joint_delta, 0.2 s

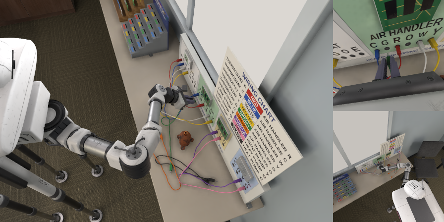R joints 38 101 -102 119 -140 62 88, 815 178 882, 77 16 -62, 21 -98 0, 11. Torso joints 570. Base. Camera 609 -462 1850, 6 52 -85, 99 -12 0

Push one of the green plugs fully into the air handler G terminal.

R496494496488496495497489 B500500500
